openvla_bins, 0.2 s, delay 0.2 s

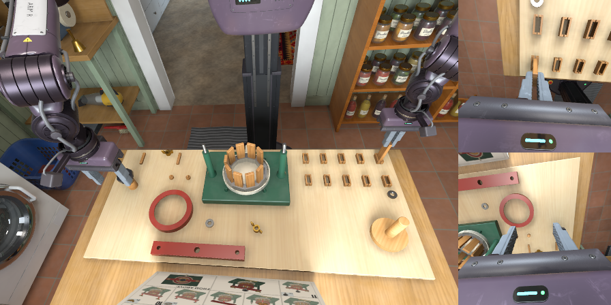R -280 66 601, 11 60 79, -99 -2 15, 65. L 480 -31 746, 11 60 79, -99 -1 14, 8. Base. Camera 728, -11 -60 -79

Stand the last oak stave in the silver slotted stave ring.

128 128 128 128 128 128 151 95 108 115 128 128 128 0 128 128 128
